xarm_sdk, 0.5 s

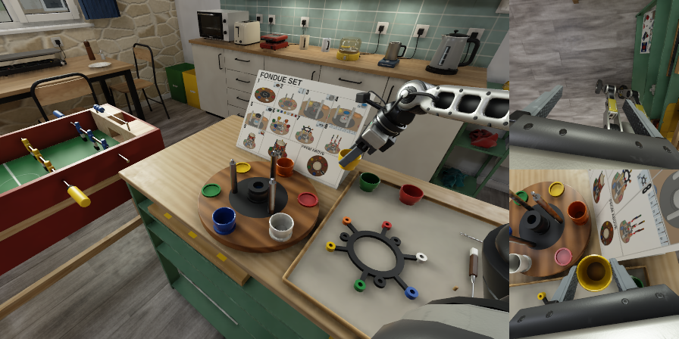R 411 -562 143, 44 17 -88, 35 -94 0, 56. L 330 330 286, 0 0 -100, 0 -100 0, 110. Base. Head -34 37. Camera 112 -49 506, 66 -45 -61, -56 -83 0
right.set_servo_cartesian([411.3, -562.1, 142.7, -179.8, -28.4, 20.6])
right.set_gripper_position(434)
left.set_servo_cartesian([329.8, 329.7, 286.2, -180.0, -0.1, 0.1])
left.set_gripper_position(850)
base.move(0.0, 0.0, 0.0)
head.move(-34.3, 37.3)

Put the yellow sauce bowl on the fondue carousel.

right.set_servo_cartesian([531.7, -492.7, 164.1, -180.2, -28.7, 19.5])
right.set_gripper_position(357)
left.set_servo_cartesian([329.8, 330.0, 286.0, -180.0, 0.0, 0.1])
